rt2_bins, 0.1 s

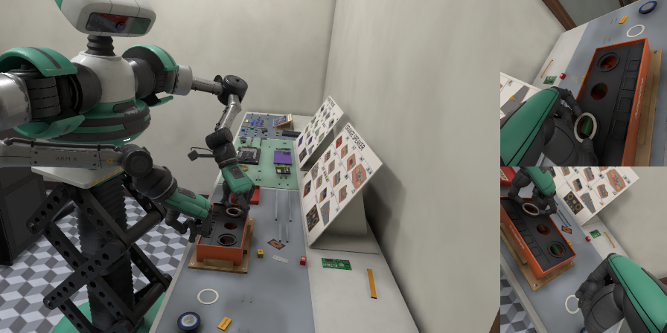R 406 -206 929, 0 0 -100, 76 64 0, 0, tips 21 44 81, 17 47 124, 6 43 74, -10 40 66, -23 39 60. L 406 53 856, 0 0 -100, -86 51 0, 25, tips 16 -19 107, 17 -73 108, 7 -45 64, -10 -42 57, -22 -41 52. Base. Camera 704 -752 1347, -28 88 -37, 94 33 5

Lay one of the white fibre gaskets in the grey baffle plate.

0 128 128 128 128 128 128 255 128 128 128 128 128 128 128 128 128 128 128 128 128 128 128 128 128 128 128 128 128 229 128 128 128 128 128 128 128 128 128 128 128 128 128 128 128 128 128 128
